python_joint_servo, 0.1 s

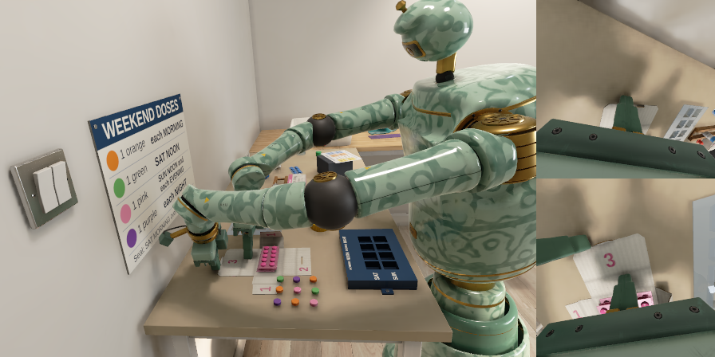R joints 99 -14 -104 41 -108 85 33, 594 96 814, 7 9 -99, -5 -99 -9, 0. L joints 93 20 -90 47 130 -85 -130, 669 144 815, 1 -36 -93, 6 -93 36, 0. Torso joints 228. Base. Camera 434 831 1283, 12 -93 -34, -99 -10 -8
right.servo_j([1.719, -0.251, -1.816, 0.709, -1.883, 1.492, 0.575])
right.gripper.move(0.000)
left.servo_j([1.630, 0.352, -1.577, 0.813, 2.271, -1.481, -2.269])
left.gripper.move(0.000)
torso.move(0.228)
base.move(0.000, 0.000, 0.000)

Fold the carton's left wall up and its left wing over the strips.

right.servo_j([1.706, -0.256, -1.821, 0.699, -1.891, 1.474, 0.582])
left.servo_j([1.631, 0.349, -1.577, 0.809, 2.280, -1.492, -2.266])
